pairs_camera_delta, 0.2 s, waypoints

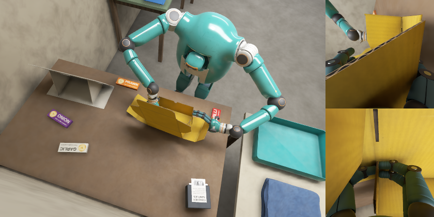R -71 68 1254, -6 78 62, 90 31 -31, 0, tips 0 -12 129, 12 4 127, -12 3 129. L 190 77 1121, -92 -22 34, 5 77 63, 120, tips 0 72 144, 12 -64 147, -12 -65 147. Base. Camera 1146, 5 -47 -88

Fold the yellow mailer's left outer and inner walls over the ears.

R: position x=+1 y=+5 z=+8 rotation rx=+0.0 ry=-0.2 rz=+0.1 grip=+1 thumb thumb_x=+0 thumb_y=+10 thumb_z=-6 index index_x=+0 index_y=-5 index_z=-1 middle middle_x=+0 middle_y=-5 middle_z=-3 | L: position x=-7 y=-4 z=+2 rotation rx=+0.3 ry=-1.3 rz=+1.5 grip=-16 thumb thumb_x=+0 thumb_y=-15 thumb_z=+4 index index_x=+0 index_y=+0 index_z=+0 middle middle_x=+0 middle_y=+0 middle_z=+0 | base forward=+0 left=+0 turn_left=+0.0
